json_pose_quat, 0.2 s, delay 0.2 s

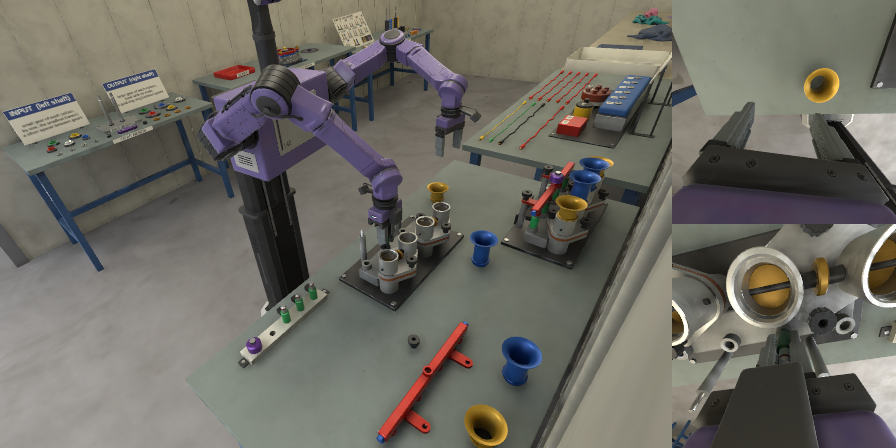R 492 -81 88, 0 0 -100, -8 -100 0, 20. L 468 380 169, 0 0 -100, -27 -96 0, 78. Base. Camera 953 -807 781, -54 60 -59, 79 61 -10
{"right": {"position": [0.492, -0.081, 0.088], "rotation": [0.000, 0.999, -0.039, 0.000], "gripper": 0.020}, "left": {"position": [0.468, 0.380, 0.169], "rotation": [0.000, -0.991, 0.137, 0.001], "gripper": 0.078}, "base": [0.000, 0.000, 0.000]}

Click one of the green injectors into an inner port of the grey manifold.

{"right": {"position": [0.492, -0.080, 0.076], "gripper": 0.000}}
